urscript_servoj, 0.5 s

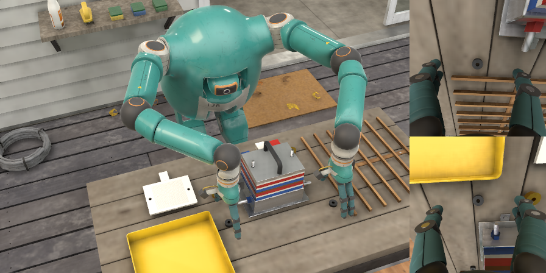R joints 116 52 -83 72 -83 85 45, 625 -162 46, 1 0 -100, -100 0 -1, 126, tips 0 -74 146, 12 73 147, -12 73 147. L joints 122 44 -96 55 -72 81 -146, 664 160 47, 0 0 -100, -100 0 0, 126, tips 0 75 146, 12 -74 147, -12 -74 147. Torso joints 371. Base. Camera 1437 -438 1146, -71 19 -68, 31 95 -5
servoj([2.0169, 0.9055, -1.4476, 1.2512, -1.4427, 1.4784, 0.7839]) # right
rq_move(0) # right
set_thumb([0.000, -0.074, 0.146]) # right
set_index([0.012, 0.073, 0.147]) # right
set_middle([-0.012, 0.073, 0.147]) # right
servoj([2.1262, 0.7731, -1.6728, 0.9543, -1.2505, 1.4139, -2.5461]) # left
rq_move(0) # left
set_thumb([0.000, 0.075, 0.146]) # left
set_index([0.012, -0.074, 0.147]) # left
set_middle([-0.012, -0.074, 0.147]) # left
set_torso([0.371])
set_base([0.000, 0.000, 0.0000])

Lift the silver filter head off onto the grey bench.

servoj([2.1126, 0.9302, -1.4522, 1.2494, -1.3827, 1.5532, 0.7789]) # right
set_thumb([0.000, -0.075, 0.146]) # right
set_middle([-0.012, 0.074, 0.146]) # right
servoj([2.1903, 0.8297, -1.6607, 1.0012, -1.2341, 1.4785, -2.5348]) # left
rq_move(54) # left
set_thumb([0.000, 0.059, 0.145]) # left
set_index([0.012, -0.055, 0.147]) # left
set_middle([-0.012, -0.055, 0.147]) # left
